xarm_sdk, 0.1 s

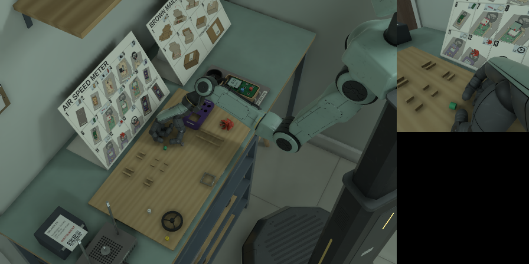R 481 417 798, -45 36 -82, 62 78 0, 9, tips 22 37 129, 24 76 130, 8 52 89, -13 48 80. Base. Camera -491 780 2288, 52 -27 -81, -47 -88 -1
arm.set_servo_cartesian([480.7, 416.8, 798.3, 179.9, -35.0, 141.5])
arm.set_gripper_position(63)
arm.move_thumb(22.0, 36.6, 128.8)
arm.move_index(23.9, 76.3, 130.4)
arm.move_middle(8.4, 52.1, 89.3)
arm.move_ring(-13.4, 48.5, 79.6)
base.move(0.0, 0.0, 0.0)

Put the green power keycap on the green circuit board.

arm.set_servo_cartesian([472.7, 425.0, 797.0, 180.0, -35.1, 139.1])
arm.set_gripper_position(65)
arm.move_thumb(22.0, 36.7, 128.8)
arm.move_middle(8.4, 52.2, 89.4)
arm.move_ring(-13.4, 48.6, 79.3)
